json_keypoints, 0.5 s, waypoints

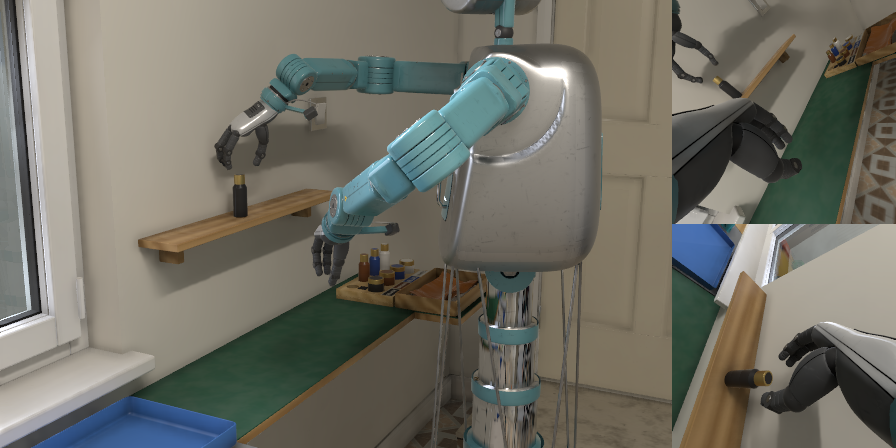R 580 22 434, 27 -27 -93, 70 71 0, 54, tips 15 12 124, 21 81 125, 4 81 125. L 344 199 243, 15 -21 -97, -56 79 -26, 26, tips 15 -27 124, 21 -67 125, 4 -68 125. Base. Camera -33 1699 678, 23 -95 -21, -97 -23 -1
{"right": {"points": [547.7, 53.4, 545.1, 554.4, -4.7, 434.0, 606.1, 47.8, 434.1], "thumb": [15.0, 12.5, 124.4], "index": [21.1, 81.0, 125.1], "middle": [4.2, 81.3, 125.5]}, "left": {"points": [325.5, 224.1, 358.9, 330.8, 217.2, 237.1, 356.6, 181.1, 248.9], "thumb": [15.2, -26.5, 123.8], "index": [20.8, -67.1, 125.0], "middle": [4.3, -67.7, 125.3]}, "base": [0.0, 0.0, 0.000]}

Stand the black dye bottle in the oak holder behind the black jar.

{"right": {"points": [550.5, 53.8, 534.0, 561.5, 0.6, 422.9, 603.8, 42.8, 423.0], "thumb": [15.1, 22.2, 123.9], "index": [21.1, 73.0, 125.1], "middle": [4.2, 74.3, 125.5]}, "left": {"points": [325.7, 224.2, 359.2, 330.8, 217.4, 237.2, 356.8, 181.0, 249.2], "thumb": [15.1, -26.4, 123.9], "index": [20.8, -67.4, 125.3], "middle": [4.3, -67.2, 125.3]}, "base": [-0.1, -0.2, 0.000]}
